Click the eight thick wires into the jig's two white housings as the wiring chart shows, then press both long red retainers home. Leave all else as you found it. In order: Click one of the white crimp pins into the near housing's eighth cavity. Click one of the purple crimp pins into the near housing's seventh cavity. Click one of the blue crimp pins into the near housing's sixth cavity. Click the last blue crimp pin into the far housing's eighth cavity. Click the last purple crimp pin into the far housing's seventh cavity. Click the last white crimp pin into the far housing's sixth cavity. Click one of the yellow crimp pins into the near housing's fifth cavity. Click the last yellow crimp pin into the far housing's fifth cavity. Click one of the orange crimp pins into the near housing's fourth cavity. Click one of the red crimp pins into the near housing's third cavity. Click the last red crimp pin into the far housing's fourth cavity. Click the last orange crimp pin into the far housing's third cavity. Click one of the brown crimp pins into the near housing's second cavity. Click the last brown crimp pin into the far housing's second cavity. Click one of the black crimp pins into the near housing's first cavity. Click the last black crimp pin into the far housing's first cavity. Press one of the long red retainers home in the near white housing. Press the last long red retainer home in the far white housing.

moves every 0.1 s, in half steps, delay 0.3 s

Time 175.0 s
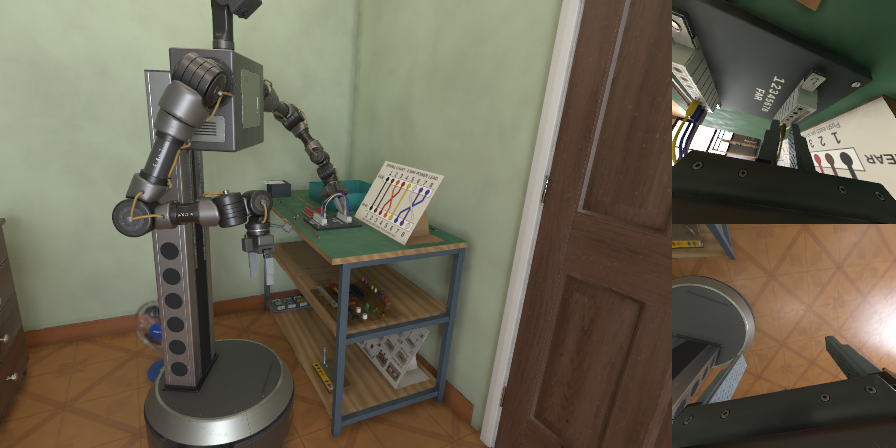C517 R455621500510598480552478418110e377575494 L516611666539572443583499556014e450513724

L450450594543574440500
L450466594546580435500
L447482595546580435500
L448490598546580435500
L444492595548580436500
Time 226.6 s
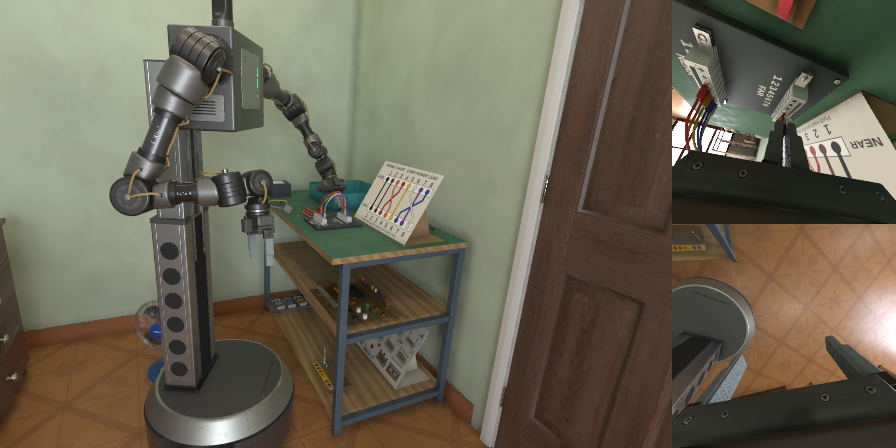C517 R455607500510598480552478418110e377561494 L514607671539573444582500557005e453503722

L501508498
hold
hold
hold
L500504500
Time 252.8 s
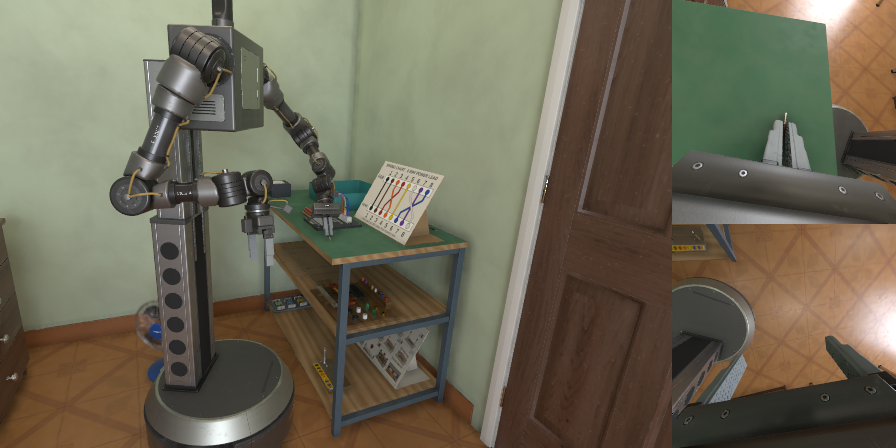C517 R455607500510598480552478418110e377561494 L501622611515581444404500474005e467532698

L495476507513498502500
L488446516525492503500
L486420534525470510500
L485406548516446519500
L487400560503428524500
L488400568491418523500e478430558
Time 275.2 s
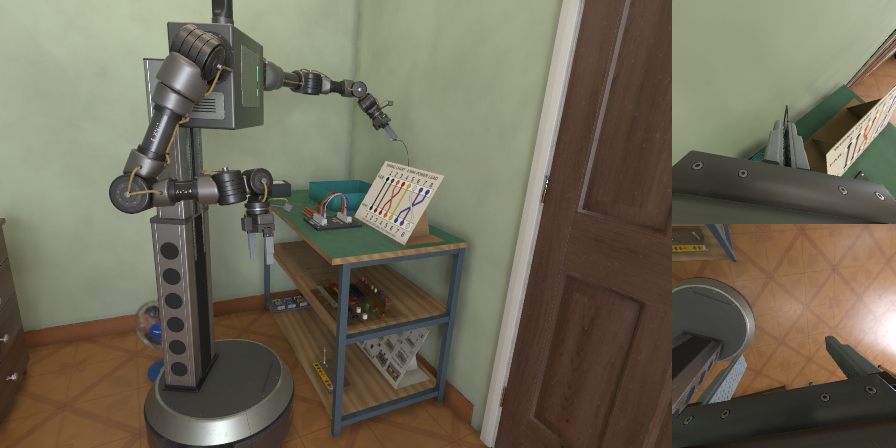C517 R455606500510598480552478418110e377559494 L577533727567572480460512409005e472476717

hold
hold
hold
hold
hold
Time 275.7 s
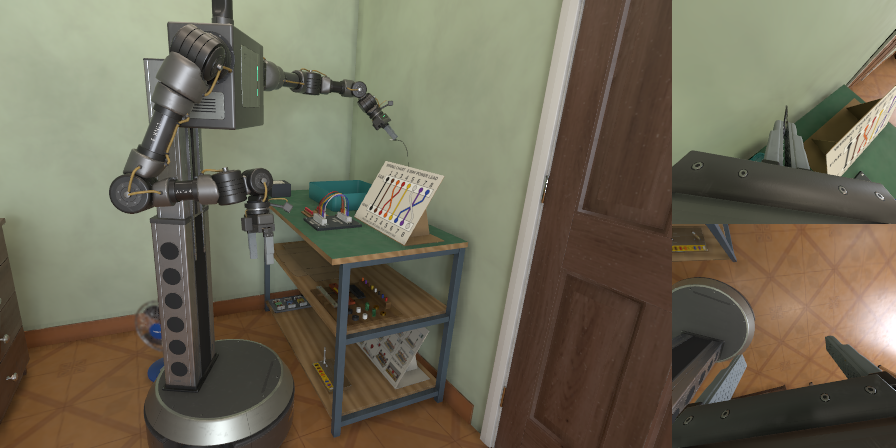C517 R455606500510598480552478418110e377559494 L577533727567572480460512409005e472476717

hold
hold
hold
hold
hold
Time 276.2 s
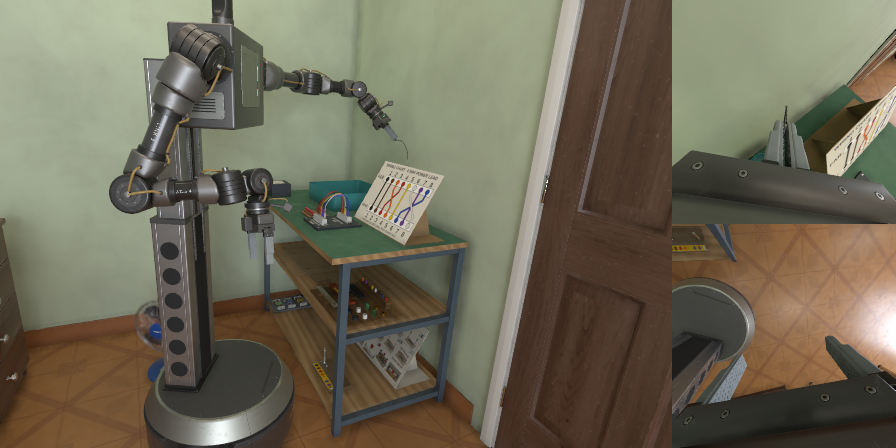C517 R455606500510598480552478418110e377559494 L577533727567572480460512409005e472476717

hold
hold
hold
hold
hold
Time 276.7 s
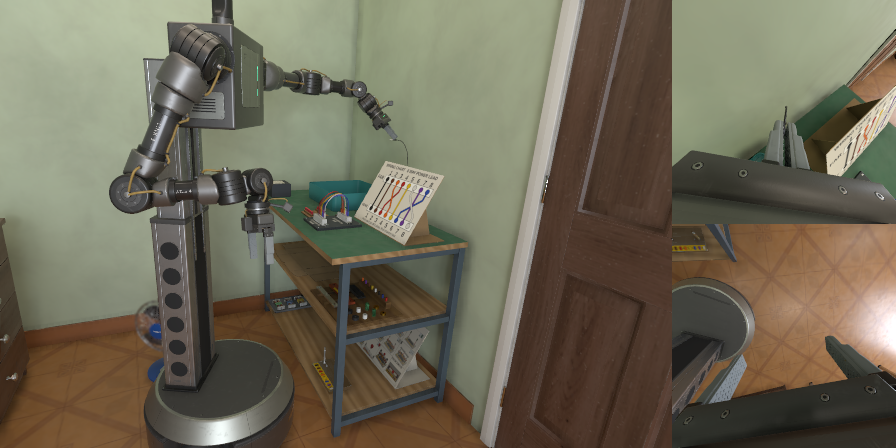C517 R455606500510598480552478418110e377559494 L577533727567572480460512409005e472476717

hold
hold
hold
L469494502493490500500
L434486502486480500500
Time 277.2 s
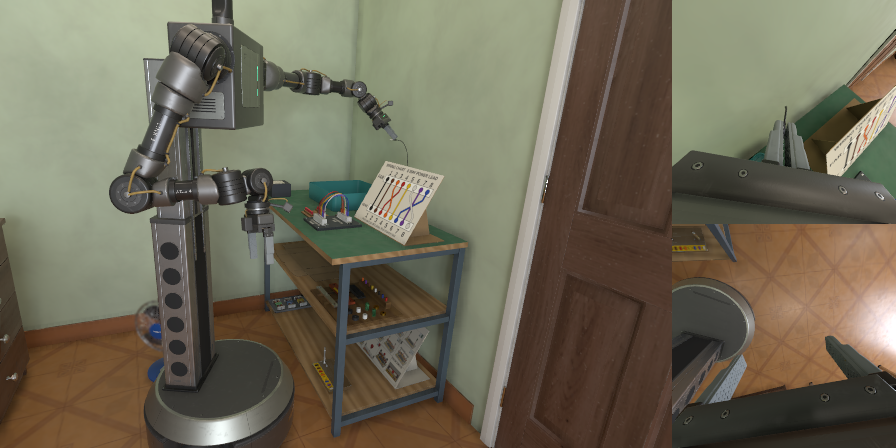C517 R455606500510598480552478418110e377559494 L577533727567572480460512409005e472476717

L395478506480468503500
L373474506479462509500
L362478505478458514500
L361486502480456518500
R501500498 L363496503483456520500
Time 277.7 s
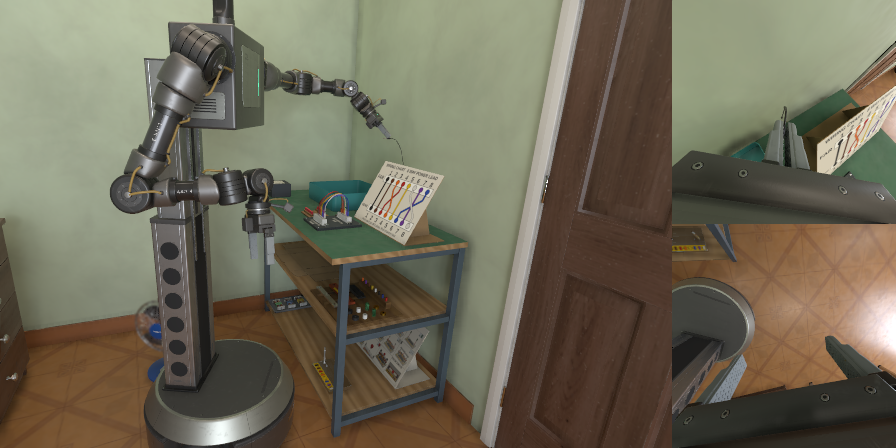C517 R455606500510598480552478418110e377559494 L562530728569571484475502403005e450475727

L362500507485456521500
L360502511488456521500e402496504
L360502511489454519500e408502498
L359502512490452517500
L360504513491450516500
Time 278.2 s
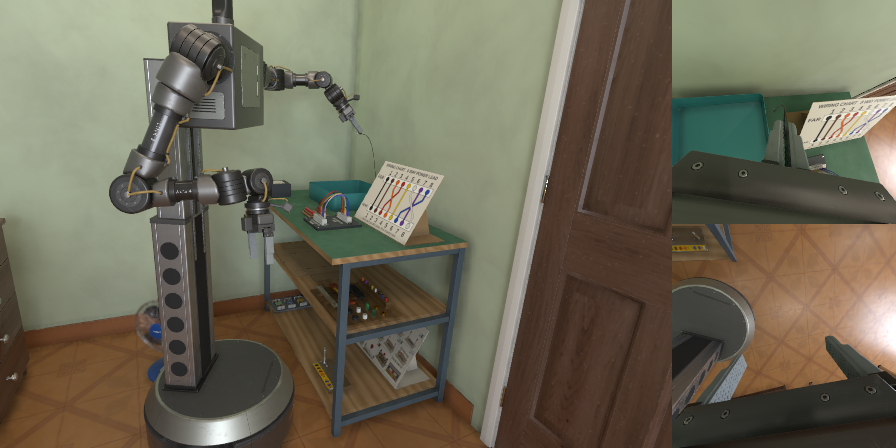C517 R455606500510598480552478418110e377559494 L528527729561579499514487402005e421472731

L361506516494446515500e414482483
L364510521494444515500e417454478
L371520540495442514500e429452476
L377532559498440513500e441448475
L388542575502438514500e466458483
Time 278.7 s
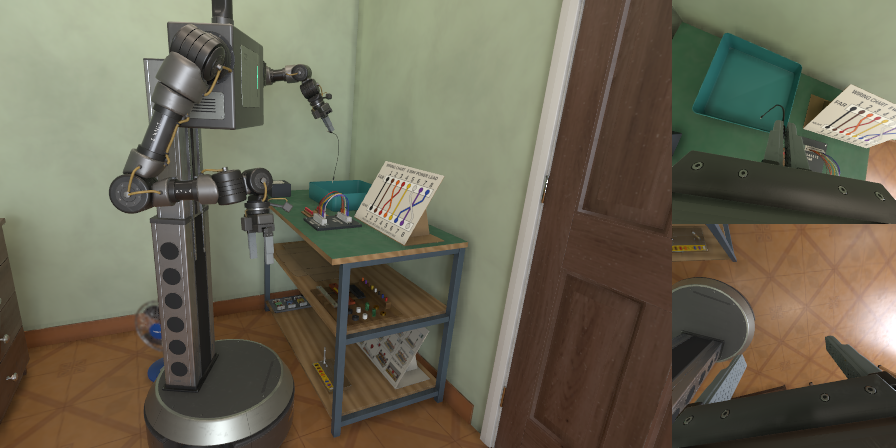C517 R455606500510598480552478418110e377559494 L492528733547587517556485419005e398468727

L396552583506438516500e489472492
L406558588510440517500e510492503
L410566585516438516500
L423578580523438516500
L436592572527440517500
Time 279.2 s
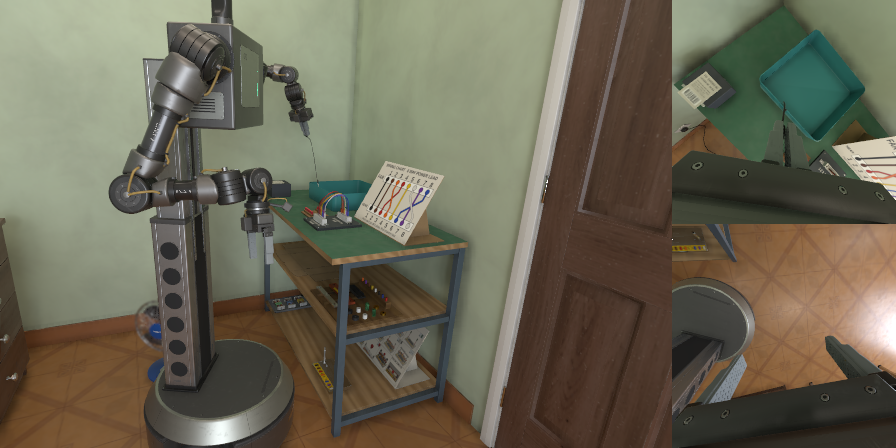C517 R455606500510598480552478418110e377559494 L463538750522591536591494459005e390460724

L456608552530448514500
L473620525531458512500
L496622482526472511500
L513618448521484512500
L522614425511492508500
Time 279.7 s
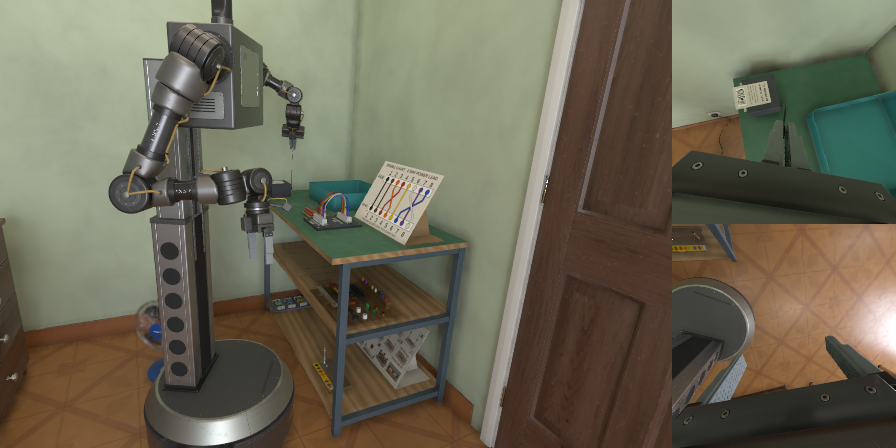C517 R455606500510598480552478418110e377559494 L447560767488582557599509508005e411467730

L522614420507496505500
L522614420503496500500
L521612422e602598457
L521604415501498498500e596596448
L524594411500498500500e590592439
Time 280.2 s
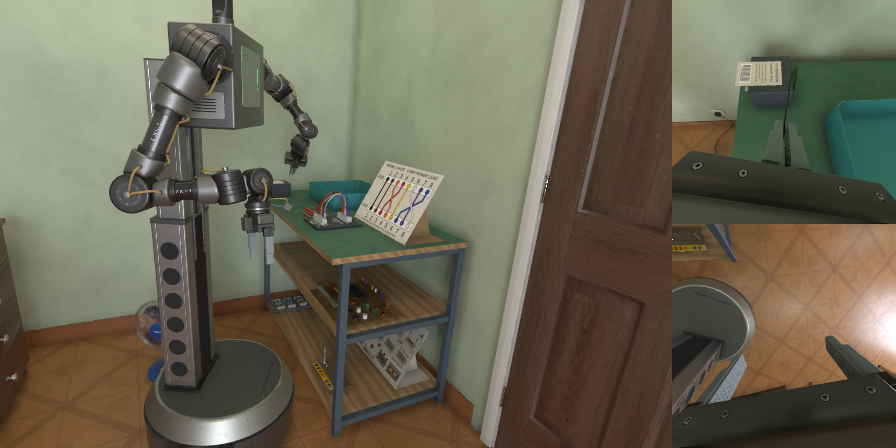C517 R455606500510598480552478418110e377559494 L450590753476572565597513521005e444489727

L523578416500496500500e573582439
L518560430e554568445
L513544448
L507532466500500500500
L506520482
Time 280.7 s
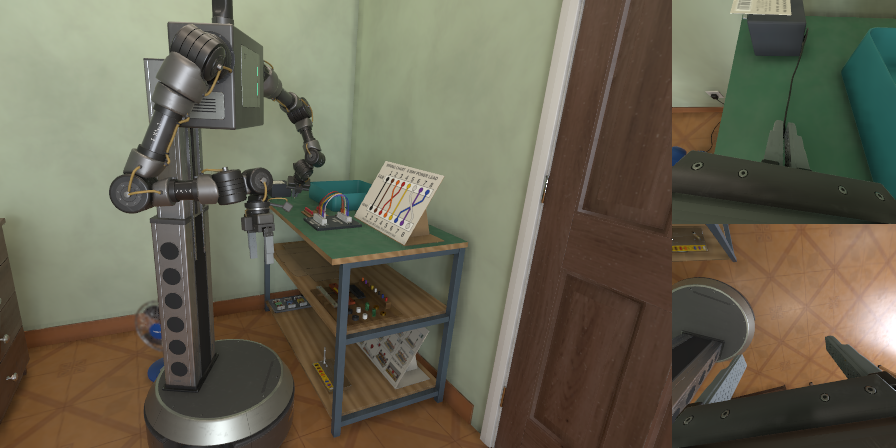C517 R455606500510598480552478418110e377559494 L455614733475572565596512524005e464511713

L504514488
L502508494
hold
hold
hold
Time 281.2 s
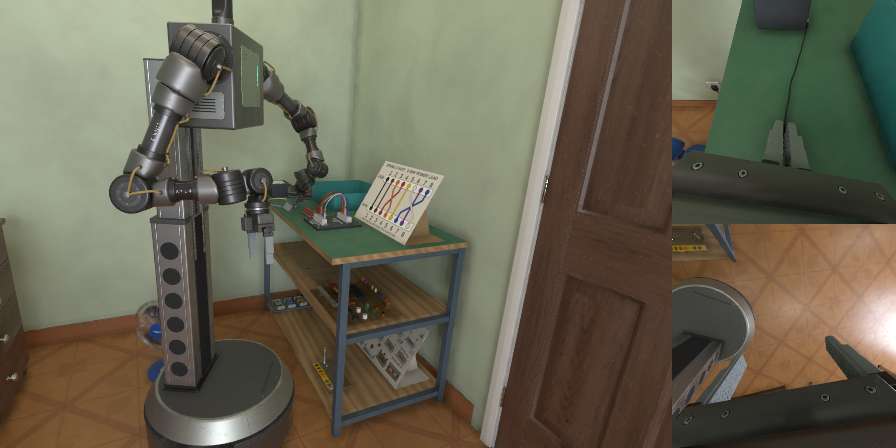C517 R455606500510598480552478418110e377559494 L457621726475572565596512524005e467516708

L500500500503500500511
hold
L500500500500500500500
hold
hold
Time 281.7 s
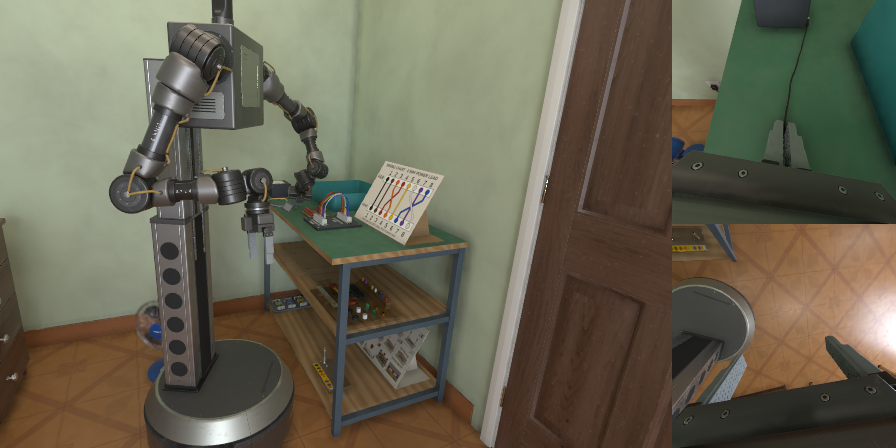C517 R455606500510598480552478418110e377559494 L457621726475571566596512524005e467517708

hold
L500484500499502502500
L500458500495504504500
L502448504482520512500
L500462510461544524500
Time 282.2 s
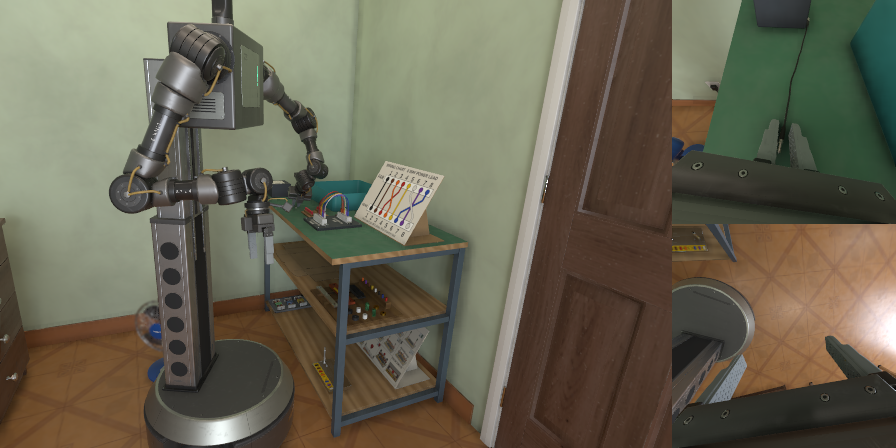C517 R455606500510598480552478418110e377559494 L457621726475572565596512524016e467516709

L499480512446564531500
L499494512441574527500
L503500510442578523503
L504500508443584518500
L507498505445592512500
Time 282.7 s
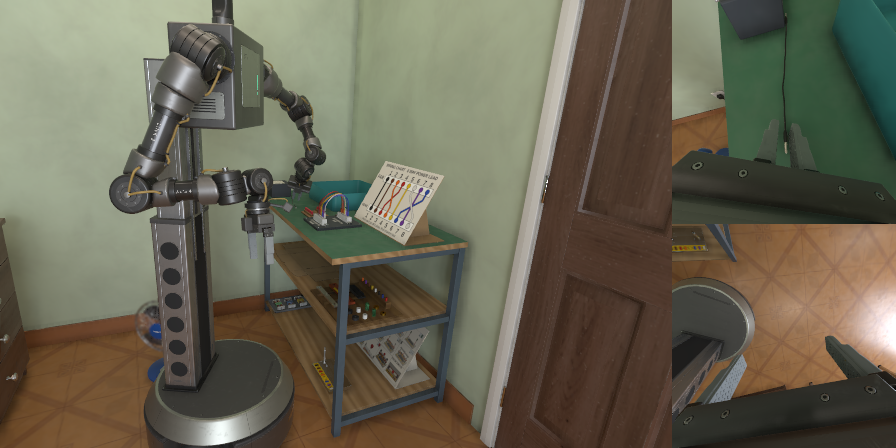C517 R455606500510598480552478418110e377559494 L457612728481584551594530486016e454498722

L502496504446596503500
L500496503448596497500
L499496504451598490500
L499496504456598483500
L498494503460598474500
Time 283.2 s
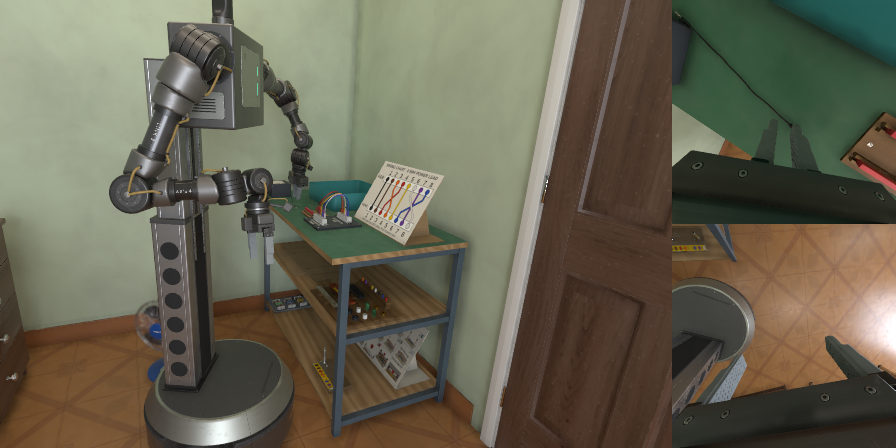C517 R455606500510598480552478418110e377559494 L458612729495599516551516415019e436485729

L496490502462596468503
L492490504465594460500
L491490506469592454500
L493492507473586449500
L493494507477578447500
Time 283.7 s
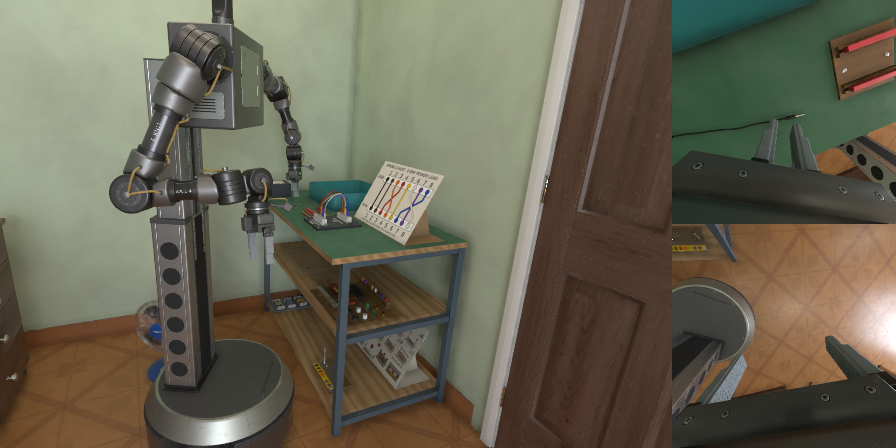C517 R455606500510598480552478418110e377559494 L457610730511597477469481407019e432484730

L493500503481560454500
L495508497485544462500
L496514492489532470500
L494524491494520481500
L499532492
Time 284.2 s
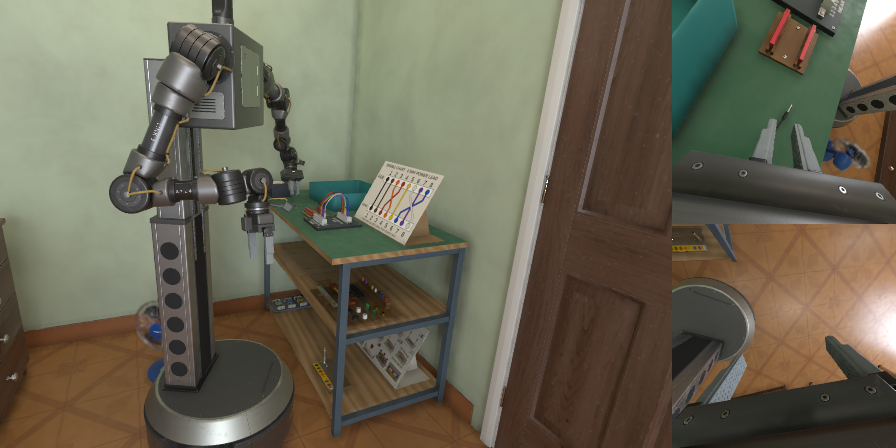C517 R455606500510598480552478418110e377559494 L456609731522582447413492451022e433500727

L501526491
hold
hold
hold
L511516488491502496492
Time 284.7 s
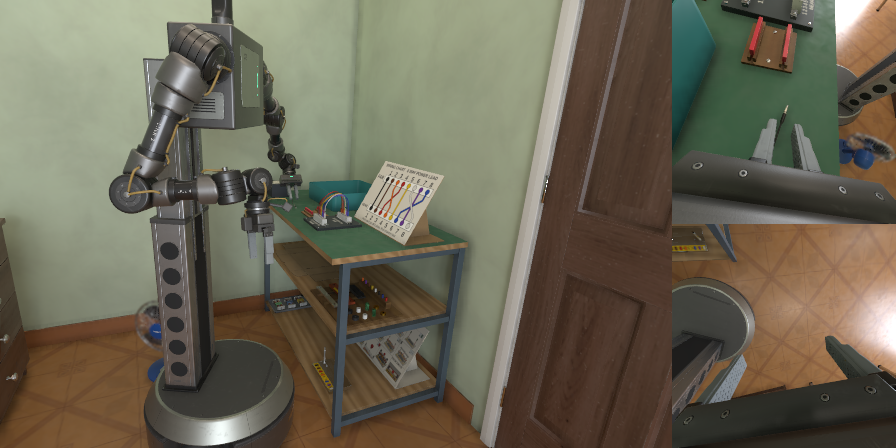C517 R455606500510598480552478418110e377559494 L455615730524577440407500463022e429513722

L515532476485504494500
L507536473486502495500
L506526482
L505518486498500499500
L505514489
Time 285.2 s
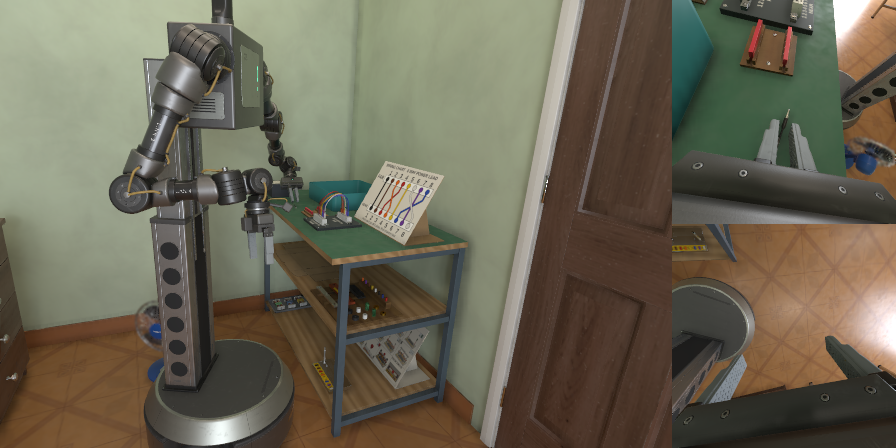C517 R455606500510598480552478418110e377559494 L457619727525572435407500464014e426525716

L503508495
hold
hold
L501502498500500500486
hold
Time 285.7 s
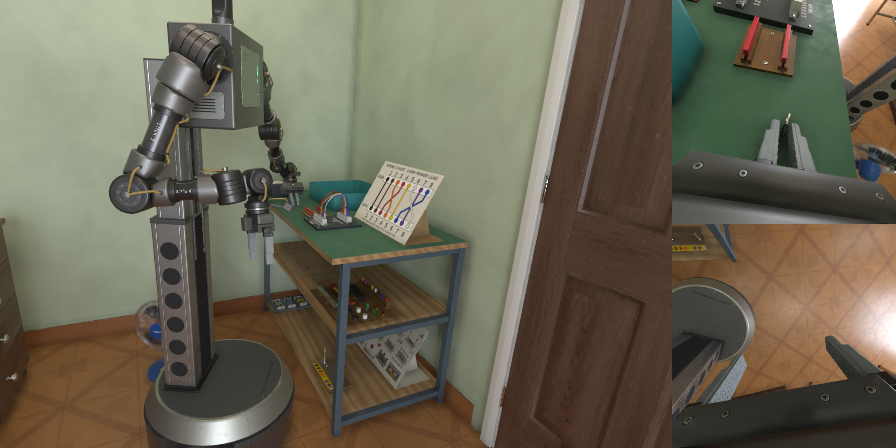C517 R455606500510598480552478418110e377559494 L457622724526571434407500464014e427528714

hold
hold
hold
hold
L500488500
